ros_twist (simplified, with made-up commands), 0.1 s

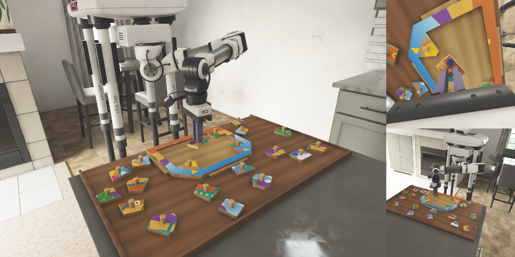R 645 -54 1002, 0 1 -100, -99 15 0, 13. Base. Camera 1248 -471 1358, -76 51 -40, 57 82 -4

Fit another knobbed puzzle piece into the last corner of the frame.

twist: {linear: {x: -0.217, y: -0.163, z: -0.017}, angular: {x: 0.03, y: 0.02, z: -0.81}}
gripper: {position: 0.008}
cmd_vel: {linear: {x: 0.000, y: 0.000}, angular: {z: 0.00}}
